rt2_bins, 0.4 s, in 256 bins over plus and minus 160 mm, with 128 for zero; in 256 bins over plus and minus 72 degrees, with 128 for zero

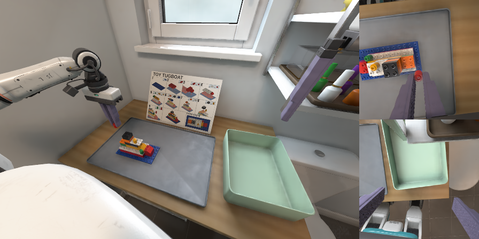R 426 -112 359, 0 0 -100, 0 -100 0, 128. L 334 496 153, 0 0 -100, -25 97 0, 14. Base. Head 31 40. Camera 142 44 508, 65 40 -64, 52 -85 0

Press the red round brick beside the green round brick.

0 128 128 128 128 128 128 0 174 62 115 128 128 128 242 128 128 128 128 128
